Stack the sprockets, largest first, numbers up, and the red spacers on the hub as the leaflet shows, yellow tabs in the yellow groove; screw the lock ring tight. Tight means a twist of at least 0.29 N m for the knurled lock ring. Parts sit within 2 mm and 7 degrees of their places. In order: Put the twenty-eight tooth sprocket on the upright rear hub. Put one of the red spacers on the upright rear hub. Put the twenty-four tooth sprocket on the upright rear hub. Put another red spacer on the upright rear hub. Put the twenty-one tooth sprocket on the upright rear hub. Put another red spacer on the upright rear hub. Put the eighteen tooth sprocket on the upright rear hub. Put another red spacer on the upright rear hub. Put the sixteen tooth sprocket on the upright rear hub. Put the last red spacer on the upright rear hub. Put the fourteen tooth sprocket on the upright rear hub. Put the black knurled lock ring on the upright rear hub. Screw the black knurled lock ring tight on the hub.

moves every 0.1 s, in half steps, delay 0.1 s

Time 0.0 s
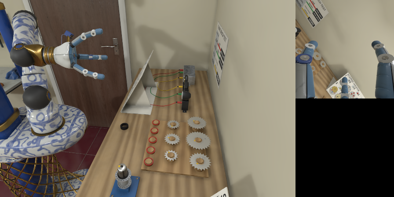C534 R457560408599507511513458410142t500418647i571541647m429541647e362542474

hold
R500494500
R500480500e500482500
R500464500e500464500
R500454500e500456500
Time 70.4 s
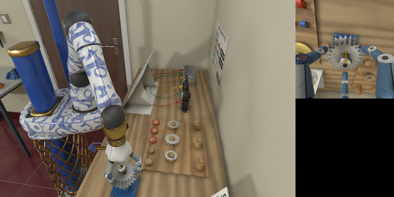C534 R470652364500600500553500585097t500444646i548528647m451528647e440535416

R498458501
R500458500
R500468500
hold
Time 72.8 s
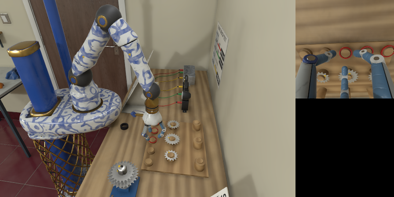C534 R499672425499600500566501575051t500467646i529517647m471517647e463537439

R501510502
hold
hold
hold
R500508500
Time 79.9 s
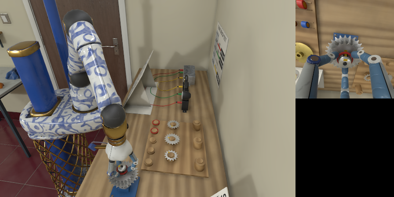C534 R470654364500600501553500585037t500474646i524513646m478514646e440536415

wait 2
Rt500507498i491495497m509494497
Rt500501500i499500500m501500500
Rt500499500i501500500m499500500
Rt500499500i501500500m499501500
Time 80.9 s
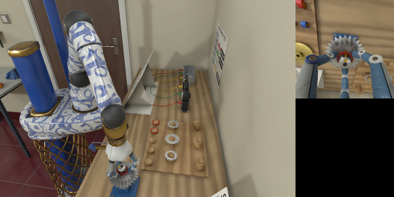C534 R470654364500600501553500585048t500468646i528516646m473516646e441536415

Rt500483500i515509500m484508500
Rt500487500i511507500m487507500
hold
hold
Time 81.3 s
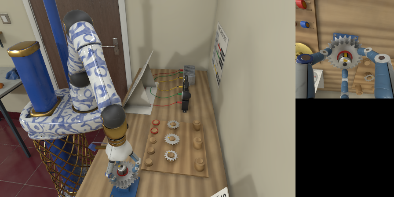C534 R470654364500600501553500585082t500451646i542524646m458525646e441536415

hold
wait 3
R500496500
R500490500
R500480500
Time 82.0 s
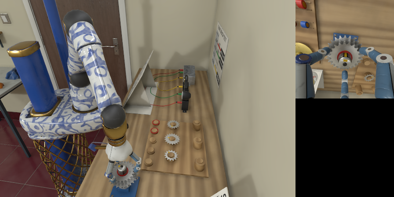C534 R470653364500600501553500585084t500450646i543525646m456525646e440536416

R500468500
R501460504
R507460508500502500500
R524470526500506500500
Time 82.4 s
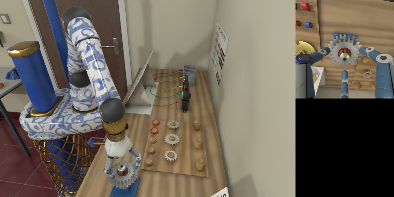C534 R470646364500600500553500585084t500450646i543525646m456525646e438532420

R544486548500506500500
R559498567500506500500
R566504575502508499500
R568512576502508499500
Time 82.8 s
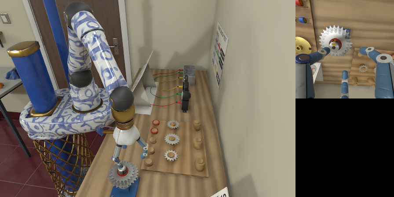C534 R480644375500600500557500582084t500450646i543525646m456525646e442530426

R568520576500506500500
R568526576500506500500
R566530575502508499500
R563532573502508499500
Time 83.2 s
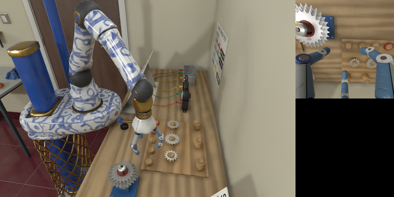C534 R495648392499600500561500579084t500450646i543525646m456525646e449532431

R565532573500506500500
R566532575500506500500
R565532573499506498500
R563534572501506497500
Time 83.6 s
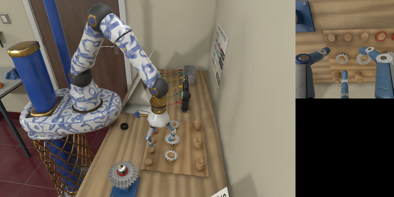C534 R509656408499600500566501575084t500450646i543525646m456525646e460536435

R562540570502508499500
R554546560500508500500
R538550544499506498500
R522544526499506498500
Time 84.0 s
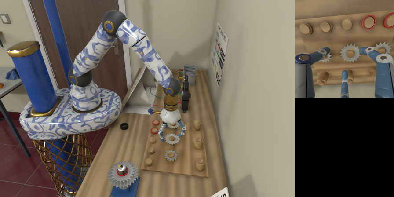C534 R521665421499600500570501572084t500450646i543525646m456525646e470543440

R510530511
R503516503501502497500
hold
hold
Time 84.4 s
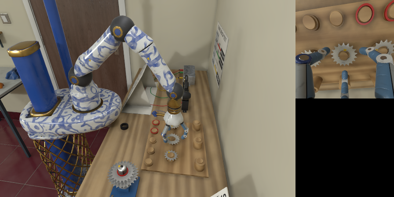C534 R523671424500600500572500570084t500450646i543525646m456525646e473546440

R500498500500500500500
hold
R500504500
R499510498
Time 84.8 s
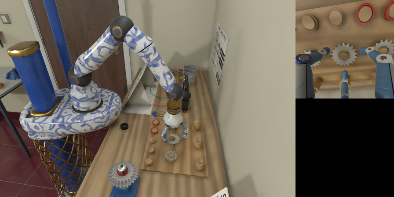C534 R523671424500600500572500570084t500450646i543525646m456525646e473546440

R499514498
R499516498
R500516500
R500512500
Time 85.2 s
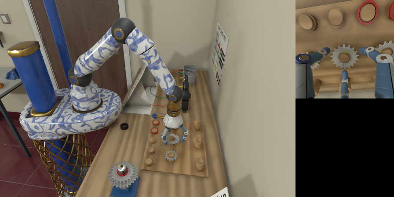C534 R523674423500600500572500570084t500450646i543525646m456525646e475548439

R500506500
hold
R500500500
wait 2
Rt500506500i496497500m505497500
Rt500510500m509495500
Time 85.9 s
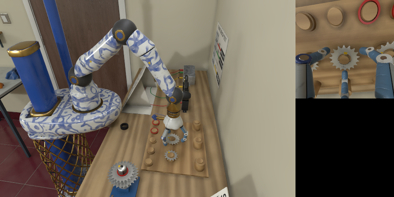C534 R523675423500600500572500570082t500451646i542525646m457525646e475549439

Rt500505500i496497500m505497500
Rt500505500i496498500m504497500
Rt500501500i498499500m502498500
Rt500505499i494497499m507496499
Rt500507499i492496499m509495499
hold
Rt500506499
hold
Ri493495499
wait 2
R500494500
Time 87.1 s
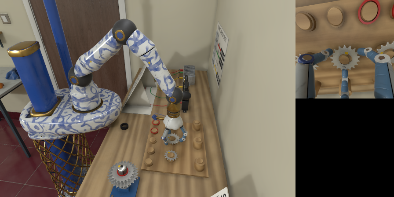C534 R523675423500600500572500570071t500458646i539522646m463522647e475549439

R500488500
R500480500
R500472500
R497464499500498500500
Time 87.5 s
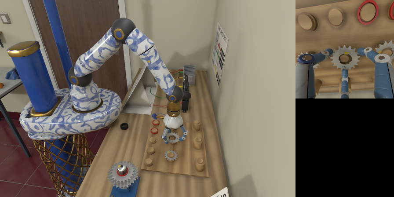C534 R523672423500600500572500570071t500458646i539522646m463522647e473546439

R494456494500496500500
R480444479500494500500
R465436461501494502500
R449444444500494500500i492497499m507494498
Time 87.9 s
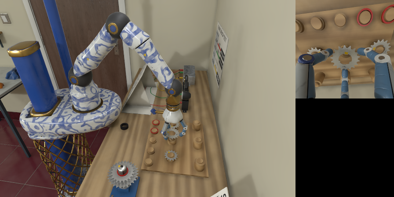C534 R519660419500600500569500573071t500458646i539522646m463522647e465539439

R438458430500494500500
R432464424501492502500
R431466422501492502500
R431466422500494500500
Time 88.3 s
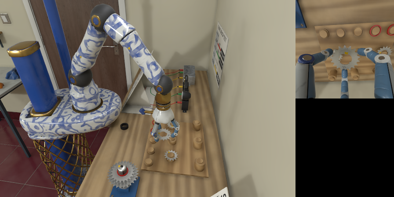C534 R507652405500600501565499576071t500458646i539523646m462521646e454533433

R431466422500494500500
R429468423499492503500
R429472423499492503500
R430476420500494500500i493495499m508496499
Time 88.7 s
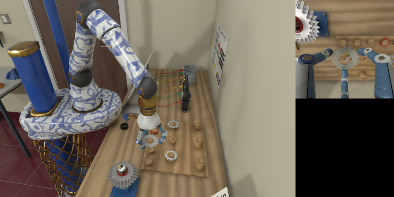C534 R490644387500600500560500580071t500458646i539523646m462521646e444530429

R430482418500494500500
R430490418501494502500
R432498424499492503500e486510471
R445514439498492501500e495512472
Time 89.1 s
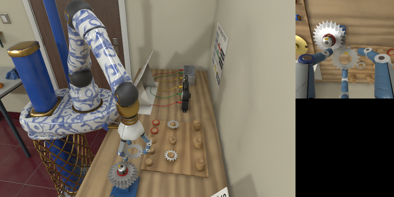C534 R477642371500600501557499582071t500458646i539522646m462522646e439531423

R462526458498494501500
R482528479500496500500
R496522493500496500500
R500512500
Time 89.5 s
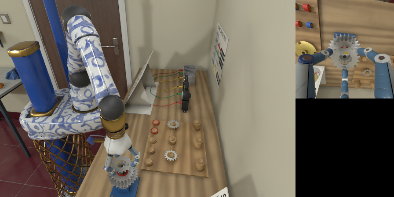C534 R470647363500600502553499585071t500458646i539522646m462522646e439534418

hold
hold
hold
R500502500
R500504500
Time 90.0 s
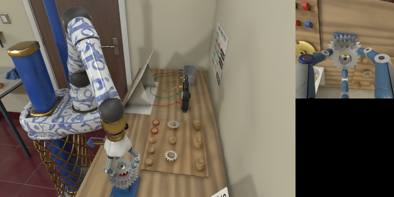C534 R470648363500600501553499585071t500458646i539522646m462522646e439534418

R500506500
R500506500
R500506500
R500506500
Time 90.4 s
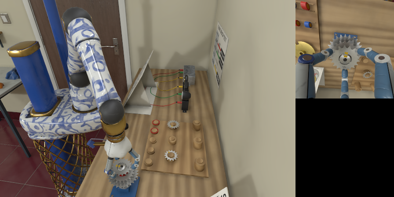C534 R470650363500600501553499585071t500458646i539522646m462522646e440534417

hold
hold
hold
R500502500
hold
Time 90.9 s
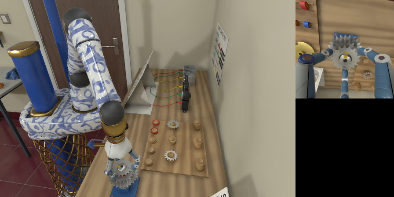C534 R470651363500600501553499585071t500458646i539522646m462522646e440535417

R502502499
hold
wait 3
R498500501
hold
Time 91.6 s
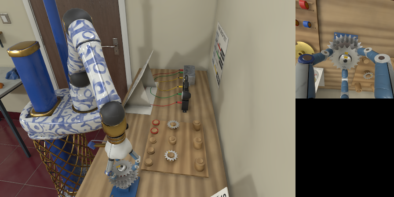C534 R470651363500600501553499585071t500458646i539522646m462522646e440535416

R500500500
R500502500
hold
hold
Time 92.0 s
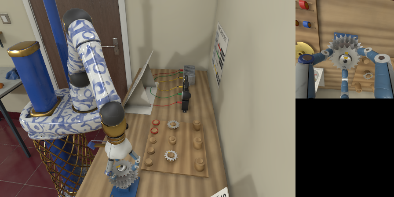C534 R470651363500600501553499585071t500458646i539522646m462522646e440535416

R500500500
R500502500
R500504500
R501506502
R501508502
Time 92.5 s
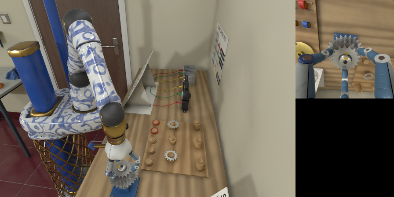C534 R470652363500600501553499585071t500458646i539522646m462522646e440535416

R500508500
R500508500
hold
R500502500
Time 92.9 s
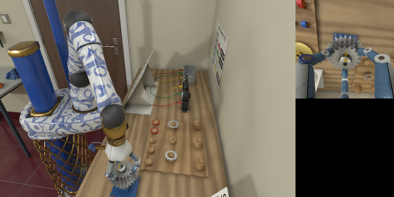C534 R470654364500600501553499585071t500457646i539522646m462522646e441536415

hold
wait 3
Rt500503500i497498500m504497500
Rt500499500i500500501m501500500
Ri501500500m499500500
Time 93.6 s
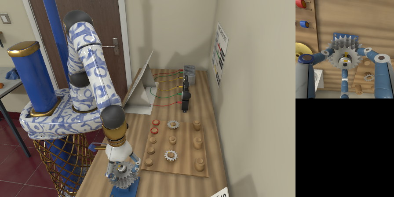C534 R470654363500600501553499585072t500457647i539522647m462522647e441536415

Rt500499500i501501500m499501500
Rt500498500i502501500m498501500
Rt500497500i502502500m497502500
Rt500494500i503502500m496502500
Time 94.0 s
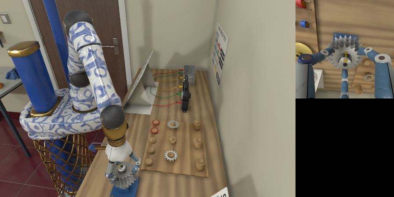C534 R470654363500600501553499585077t500454647i541523647m460523647e441536415

hold
hold
hold
hold
hold
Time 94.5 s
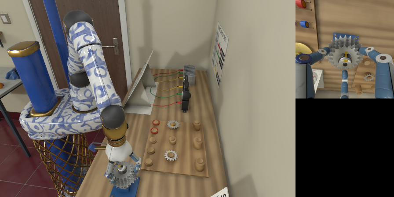C534 R470654363500600501553499585084t500450647i543525647m457525647e441536415

R500496500
R500492500
R500482500
R500470500
R500464500
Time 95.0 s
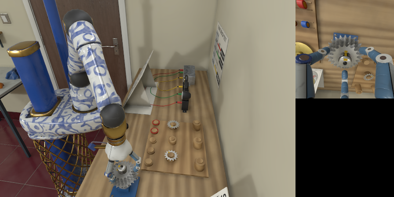C534 R470650363500600501553499585084t500450647i543525647m457525647e440534417

R500464500
R500474500
R500488500
hold
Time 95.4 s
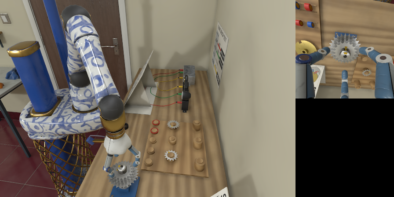C534 R470645363500600501553499585084t500450647i543525647m457525647e438533419

hold
R506498517t500503500i498499500m502499500
R514498535t500509500i493496500m507496500
R524496557t500512500i490494500m510494500
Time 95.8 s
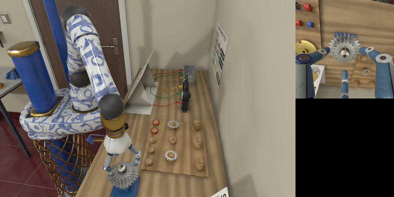C534 R472645367500600501553499585079t500453647i541524647m459524647e438531421

R530498576t500512500i489494500m510494500
R536500591t500503499i496498499m504498499
R538506599500500500500t500511497i487492496m513492496
R540516598t500503500i497498500m503498500
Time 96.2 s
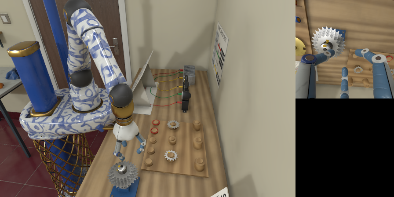C534 R479645386500600500553500585055t500464646i531517646m470517645e439527431

R540524598t500507499i491495498m508495498
R539528596t500498502i503502502m497502502
R540530598t500498501
R540532598
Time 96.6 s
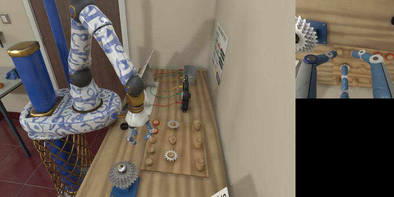C534 R487651407500600500553500585049t500467646i528516646m472516646e443527437

R539532596
R538532597
R538532597
R536540593
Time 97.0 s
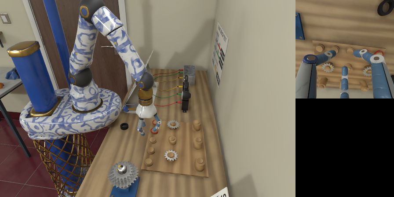C534 R496658428500600500553500585052t500466647i530517647m470517647e451529443

R533548584
R525556561
R516556539
R506542519
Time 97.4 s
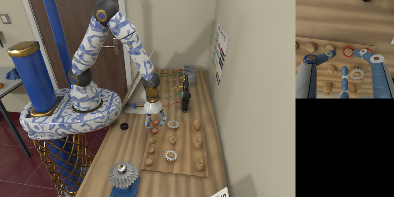C534 R501668441499600500553500585052t500466647i530517647m470517647e463535447

R503526508500500500500
R501512502
hold
hold
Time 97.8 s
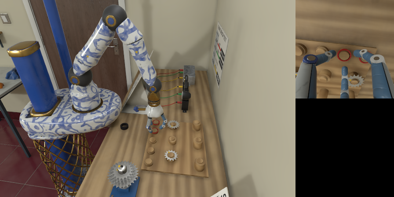C534 R501673443499600500553500585052t500466647i530517647m470517647e466537448

hold
R499506498
R499514496
R501518497
R500518500
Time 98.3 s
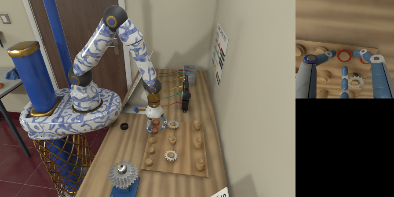C534 R501676442499600500553500585052t500466647i530517647m470517647e468539447

R500514500
R500510500
hold
hold
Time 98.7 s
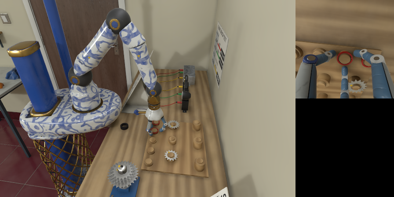C534 R501678442499600500553500585052t500466647i530517647m470517647e469541447

hold
R497500499
R497502499
hold
hold
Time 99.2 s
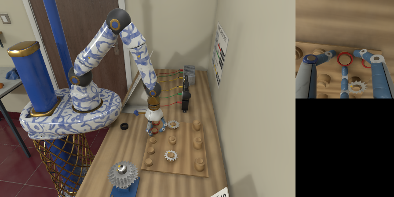C534 R501678442499600500553500585052t500466647i530517647m470517647e469541447

hold
Rt500505500i495497500m504498500
hold
Rt500505500i495497500m504497500
Rt500504500i496498500m504497500
Rt500502499i496498499m503498499
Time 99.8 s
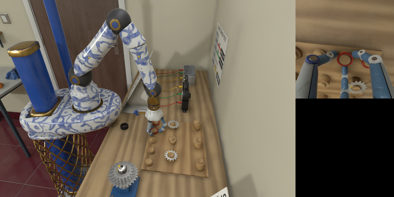C534 R501678442499600500553500585041t500472647i524514647m475514647e469541447

Rt500508497i489494495m511494495
Rt500514494i481489491m519490491
Rt500516494i480489490m519489491
R500498500t500516494i480489490m520489491
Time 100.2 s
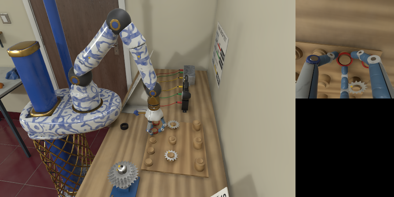C534 R501678442499600500553500585037t500474646i522513646m476513646e469541447

R500494500
R500490500i480488490
R500484500i481488490
R500476500
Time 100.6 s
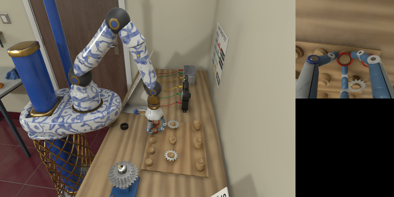C534 R501675442499600500553500585037t500474646i523513646m477513646e468539447

R500464500
R496448495t500514494i481489491m518489491
R492432482
R484428459
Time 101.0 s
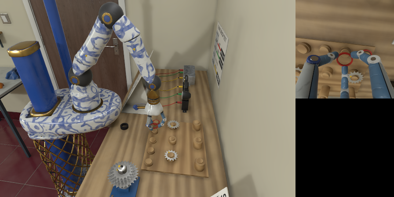C534 R500663439500600500553500585037t500474646i523513646m477513646e459533447

R473440435
R468456418
R464466409
R463470405
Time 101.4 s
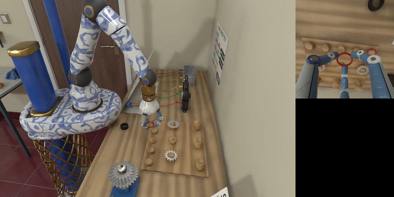C534 R494655424500600500553500585037t500474646i523513646m477513646e447527442

R461472405
R462472407
R461472405
R461472405
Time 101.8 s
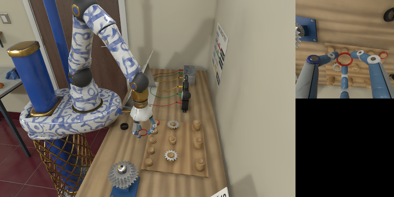C534 R485648401500600501553500585037t500474646i523513646m477513646e441526436

R464472407
R464476407
R461480404
R461486404
